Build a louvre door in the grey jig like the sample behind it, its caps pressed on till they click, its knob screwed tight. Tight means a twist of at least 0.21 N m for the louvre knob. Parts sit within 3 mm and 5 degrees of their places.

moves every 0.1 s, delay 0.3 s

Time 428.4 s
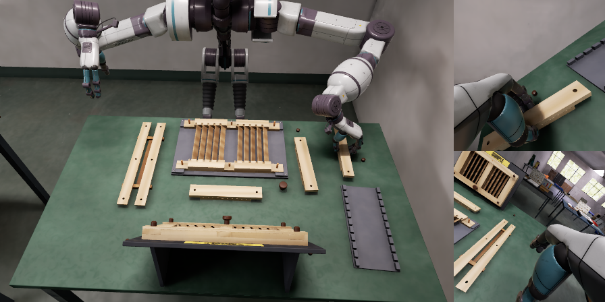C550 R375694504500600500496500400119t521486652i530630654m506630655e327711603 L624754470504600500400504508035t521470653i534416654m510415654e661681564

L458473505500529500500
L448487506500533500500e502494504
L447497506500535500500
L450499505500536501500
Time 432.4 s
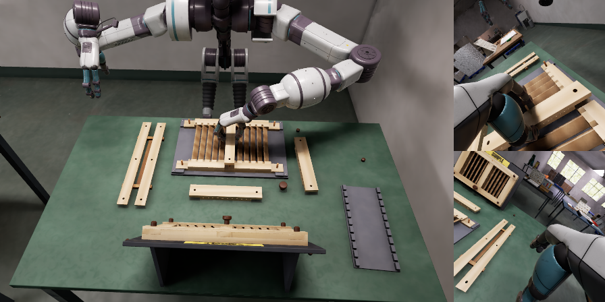C550 R375694504500600500496500400119t521486652i530630654m506630655e327711603 L503746480498600499600502496035t521470653i534416654m510415654e634683519

L501504499500500504500
L500503500501500503500
L500502499
L501501499t503476493m499511497
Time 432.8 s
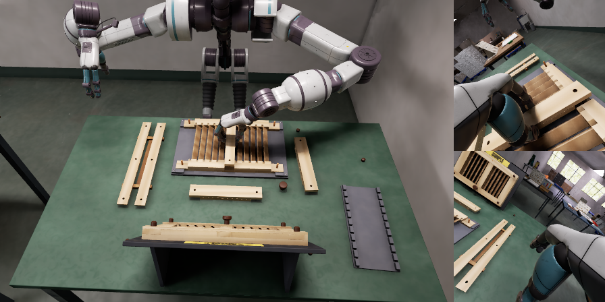C550 R375694504500600500496500400119t521486652i530630654m506630655e327711603 L503748480495600500600505496035t521470653i534416654m510415654e635685521

L501501500
L501501501499500499500
L500501502
L498501502500500499500
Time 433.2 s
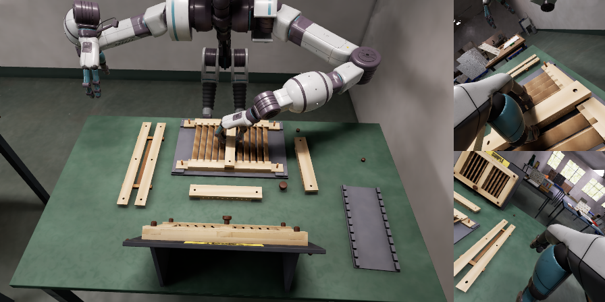C550 R375694504500600500496500400119t521486652i530630654m506630655e327711603 L503749480492600501600508496035t521470653i534416654m510415654e635687522

L497501501500500499500
L498500499
L500500499500500499500
L501500499500500499500
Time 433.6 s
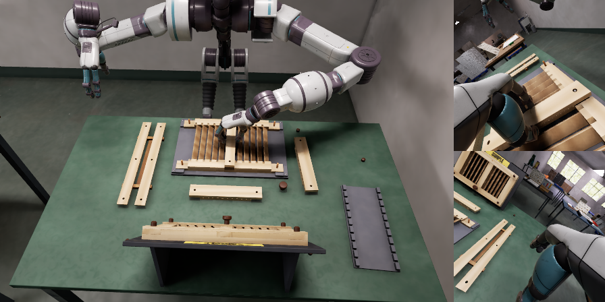C550 R375694504500600500496500400119t521486652i530630654m506630655e327711603 L503749480493600500600507496034t521470653i534416654m509415655e635687522

hold
L500500500
hold
hold
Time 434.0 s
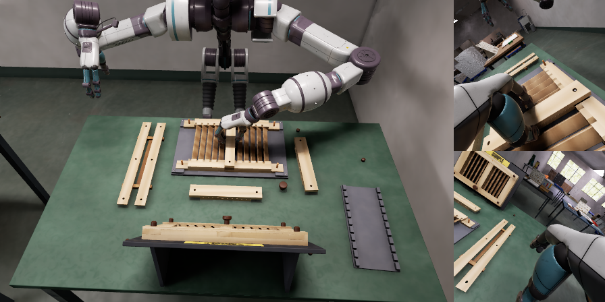C550 R375694504500600500496500400119t521486652i530630654m506630655e327711603 L503750480494600500600506496034t522470653i534416654m509415655e635687521

L500499500500500501500
L499500500500500503500
L499500500499500503500
L500500499
L500500499
L501500500500500499500
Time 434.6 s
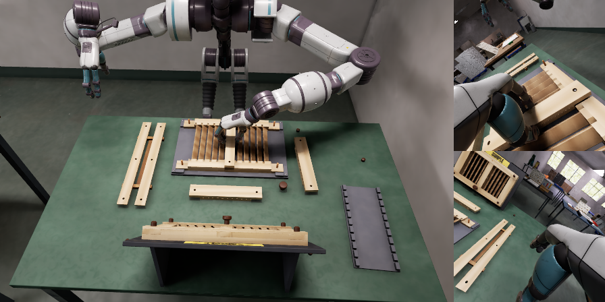C550 R375694504500600500496500400119t521486652i530630654m506630655e327711603 L503750480493600500600507496034t522470653i534416654m509416655e635687522

L501500501
L499500502500500499500
L498500502500500499500
L497500501
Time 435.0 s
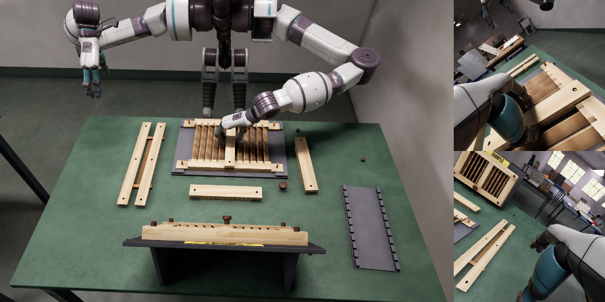C550 R375694504500600500496500400119t521486652i530630654m506630655e327711603 L503750480492600499600508495034t522470653i534416654m509416655e636687522

L498500500500500499500
Le497496497
L500500500499500499500
hold
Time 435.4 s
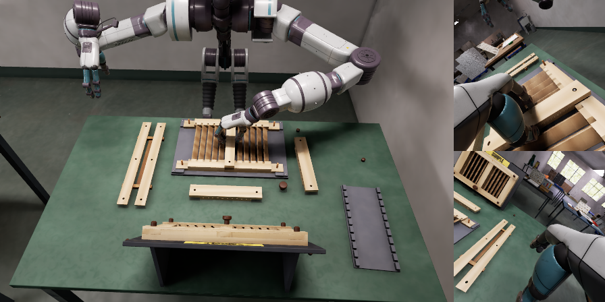C550 R375694504500600500496500400119t521486652i530630654m506630655e327711603 L503750480493600499600507495034t522470653i534416654m509416655e635687521

L500500500500500500500
hold
hold
hold
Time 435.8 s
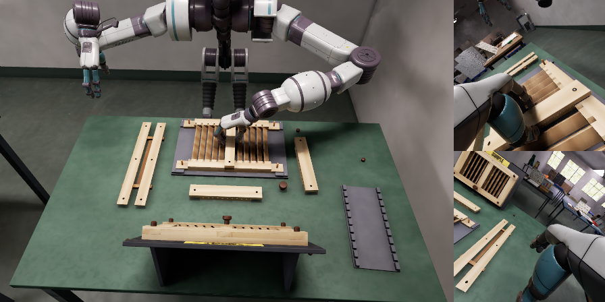C550 R375694504500600500496500400119t521486652i530630654m506630655e327711603 L503750480495600498600505495034t522471653i534416654m509416655e635686521

L500499499499500501500
L500499498499500502500
L500499498499500502500
L499500499498500501500
L499500502
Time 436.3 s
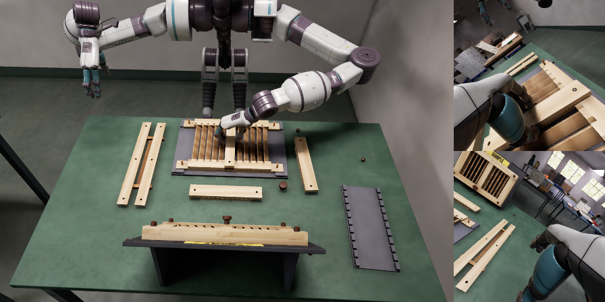C550 R375694504500600500496500400119t521486652i530630654m506630655e327711603 L503750480494600499600506495034t522471653i534416654m509416655e635686521

L499500504
L500501503501500499500
L501501502
L500501499501500498500
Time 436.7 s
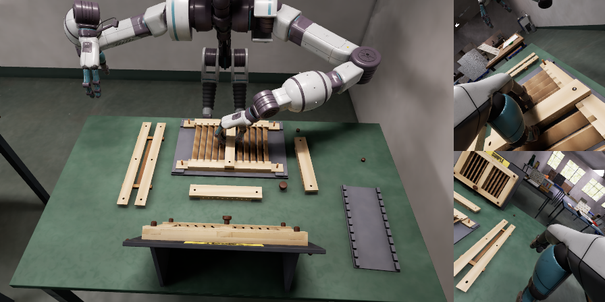C550 R375694504500600500496500400119t521486652i530630654m506630655e327711603 L503750480493600497600507495034t522471653i534416654m509416655e636687522

L499501497501500497500
hold
L499502500t501476494m499511496
L499502501
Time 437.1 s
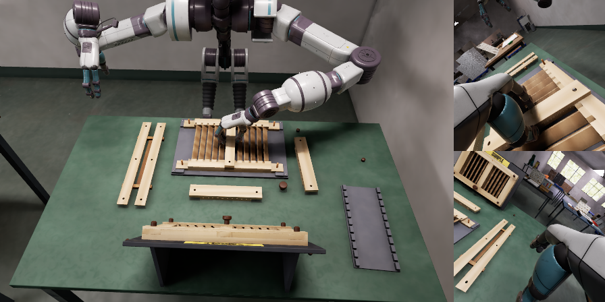C550 R375694504500600500496500400119t521486652i530630654m506630655e327711603 L503751480494600498600506495034t522470653i534416654m509416655e635686522

hold
hold
L500500500
hold
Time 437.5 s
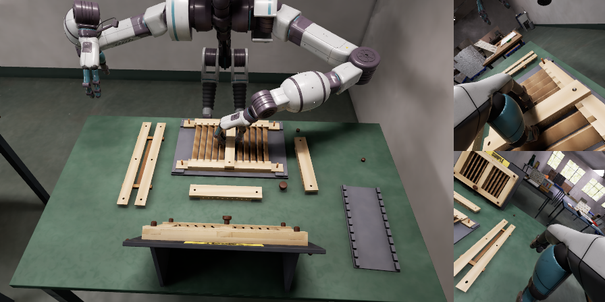C550 R375694504500600500496500400119t521486652i530630654m506630655e327711603 L503751480496600498600504495034t521470653i534416654m509416655e634686520

hold
hold
hold
hold
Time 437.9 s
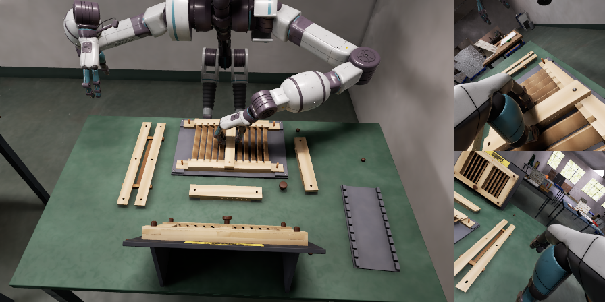C550 R375694504500600500496500400119t521486652i530630654m506630655e327711603 L503751480496600498600504495034t521470653i534416654m509416655e634686520

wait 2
Lt501478495i498510498m500510497
Lt501490498i499505499m500505499
Lt500501500i501500500m499500500
Li501499500m500499500
Lt500501500i500499500
Lt500501500m500499500
Lt500502500i500498500m500498500
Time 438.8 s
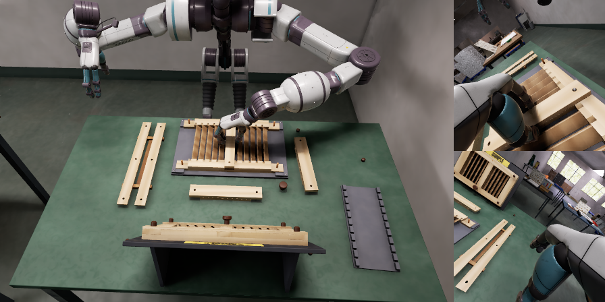C550 R375694504500600500496500400119t521486652i530630654m506630655e327711603 L503751480496600498600504495036t521471653i534415655m509415655e634686520

Lt500506500i500494499m500493499
Lt500507500m500494499
Lt500508501i499496500
Lt500508501m500499500
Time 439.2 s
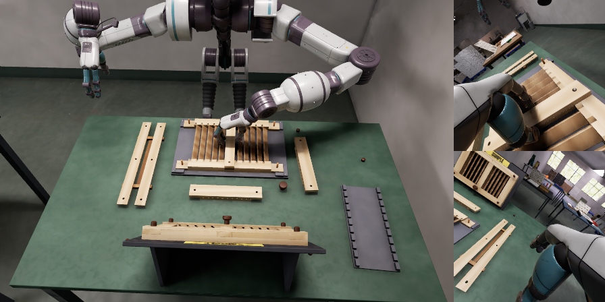C550 R375694504500600500496500400119t521486652i530630654m506630655e327711603 L503751480496600498600504495038t521472653i534414655m509413655e634686520

L501498500t500508501
L501493500t500508501
L501485500
L500477500t500498500
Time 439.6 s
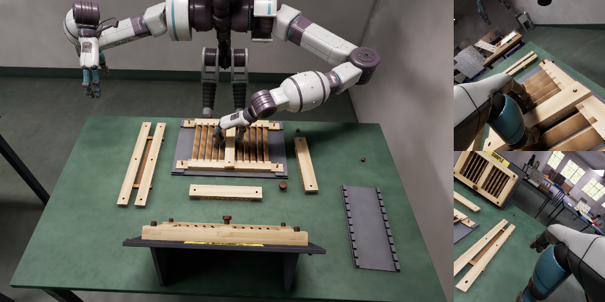C550 R375694504500600500496500400119t521486652i530630654m506630655e327711603 L502751480496600498600504495046t521474653i534408654m509408654e634686520

L500473500t500495500
L500473500e500487499
L500481500
L500491500
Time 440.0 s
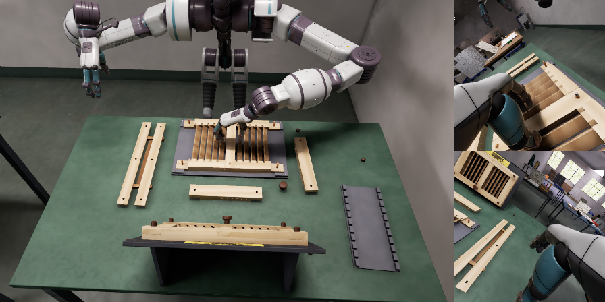C550 R375694504500600500496500400119t521486652i530630654m506630655e327711603 L503745480496600498600504495053t521481653i533408655m509408654e635684521

hold
hold
hold
hold
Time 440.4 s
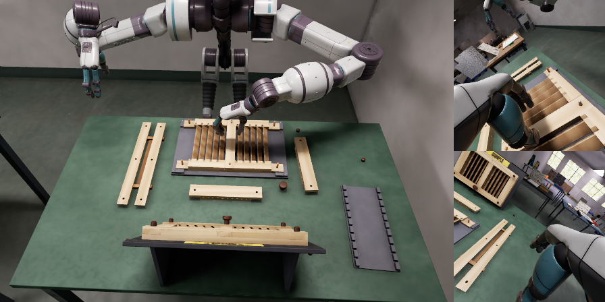C550 R375694504500600500496500400119t521486652i530630654m506630655e327711603 L503737480496600498600504495048t521476653i533408655m509408654e635681520

L499500500
hold
L499501500
hold
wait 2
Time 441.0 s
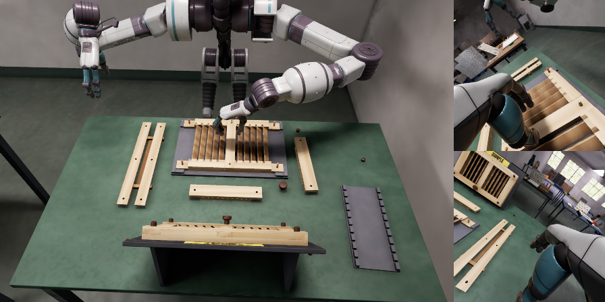C550 R375694504500600500496500400119t521486652i530630654m506630655e327711603 L503737480496600498600504495048t521476653i533408655m509408654e635681520

L499499489t500502500i500497500m500498500
L498499476500499500500t500505500i500495500m500495500
L496500461500490500500e490497490
L496501452500480500500e491493491
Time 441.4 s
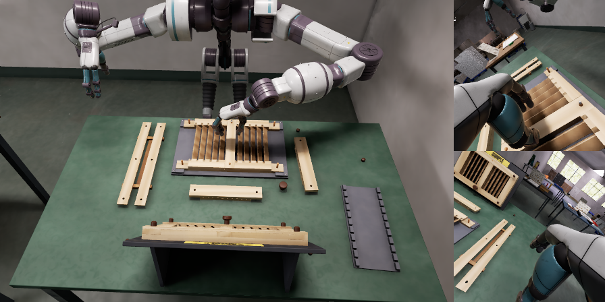C550 R375694504500600500496500400119t521486652i530630654m506630655e327711603 L502738480496600498600504495048t521476653i533408655m509408654e635681520

L496500451500471500500e492490492
L496500456500466500500e492489492
L495499461500465500500
L496498463499465500500
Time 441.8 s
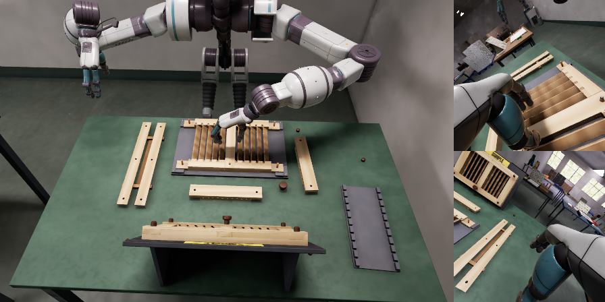C550 R375694504500600500496500400119t521486652i530630654m506630655e327711603 L501738467496600498600504508057t521481653i533403655m509403654e631680516

L496499464499464500500
L496499465499464500500
L496500465499464500500
L496500464499465500500e474500481
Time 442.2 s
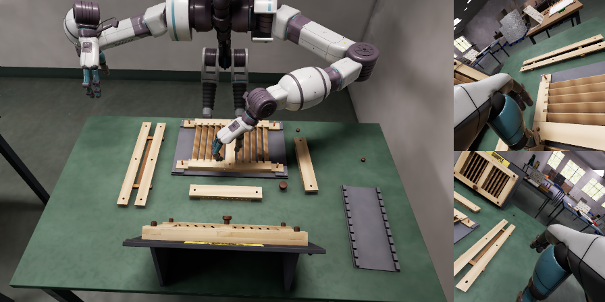C550 R375694504500600500496500400119t521486652i530630654m506630655e327711603 L500738450498600499585502553058t521481653i533403654m509403654e627676513

L496501461499465500500e468499478
L496503459499465500500e465500477
L496513465499469499500
L497522473499476499500
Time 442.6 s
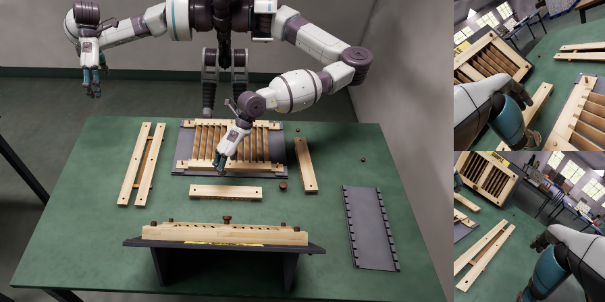C550 R375694504500600500496500400119t521486652i530630654m506630655e327711603 L499738435499600499549502587058t521481653i533403654m509403654e619677506

L498527484499486499500
L500526493499493500500
L500517499e497507499
hold
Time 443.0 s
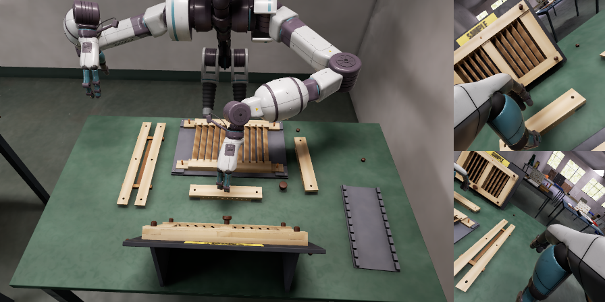C550 R375694504500600500496500400119t521486652i530630654m506630655e327711603 L498741423500600499513501599058t521481653i533403654m509403654e606679498

hold
L500501501
hold
hold
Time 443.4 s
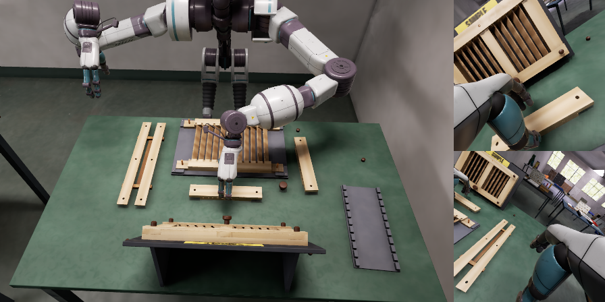C550 R375694504500600500496500400119t521486652i530630654m506630655e327711603 L498749419500600498503502600058t521481653i533403654m509403654e604682497

hold
L501500499
hold
hold
hold
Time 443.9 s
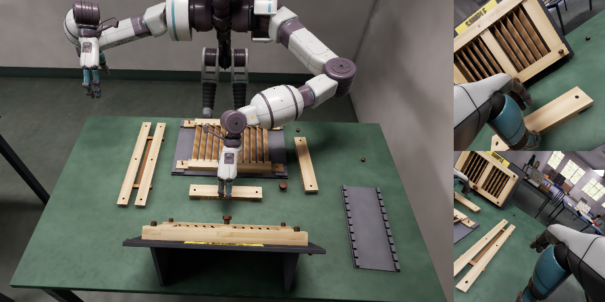C550 R375694504500600500496500400119t521486652i530630654m506630655e327711603 L498749420500600498504502600058t521481653i533403654m509403654e604683497

L500508500
L499515500
L499520500499500500500
L499517499
L500511500
